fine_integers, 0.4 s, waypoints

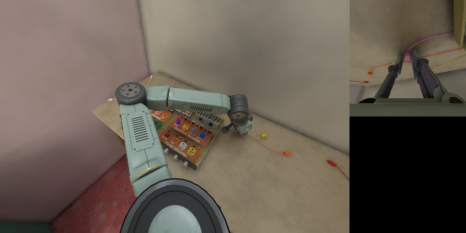R 600 -334 27, 18 -47 -86, 94 34 1, 23. Base. Camera 235 0 548, 67 0 -75, 0 -100 0
60032,-33448,2668,15367,21854,-4055,2340,0,0,0

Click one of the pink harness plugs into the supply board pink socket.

59978,-33488,2584,15370,21877,-4096,5,7,10,-1
